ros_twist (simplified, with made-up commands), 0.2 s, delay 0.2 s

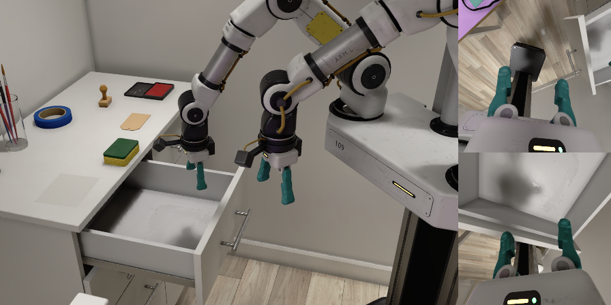R 430 -315 877, -3 -7 -100, -14 -99 8, 72. L 403 -7 1020, 0 0 -100, 0 -100 0, 72. Camera 854 657 1574, -40 -76 -51, -88 47 -1

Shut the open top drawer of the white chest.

right_twist: {linear: {x: -0.076, y: 0.162, z: -0.024}, angular: {x: 0.09, y: 0.02, z: -0.70}}
right_gripper: {position: 0.072}
left_twist: {linear: {x: 0.000, y: 0.000, z: 0.000}, angular: {x: 0.00, y: 0.00, z: 0.00}}
left_gripper: {position: 0.072}
